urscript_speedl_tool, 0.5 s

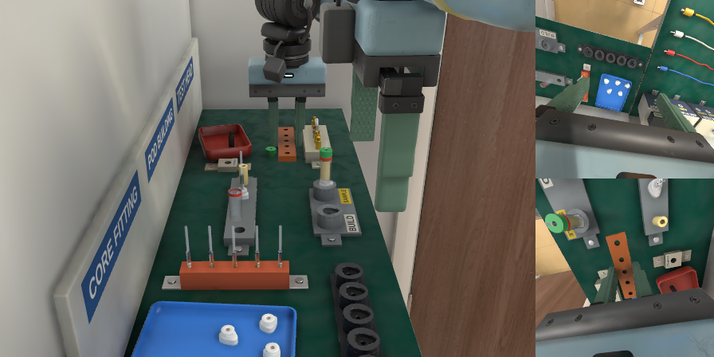R 26 341 800, 0 100 0, -100 0 0, 25. L 81 183 391, 0 100 0, 1 0 -100, 110. Base. Camera 1206, 0 46 89, 100 1 0

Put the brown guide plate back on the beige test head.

speedl(in_tool([-0.156, -0.086, -0.040, 0.00, 0.00, 0.00]), a=5) # right
rq_move(210) # right
speedl(in_tool([0.000, 0.000, 0.000, 0.00, 0.00, 0.00]), a=5) # left
rq_move(0) # left
set_base([0.000, 0.000, 0.000])
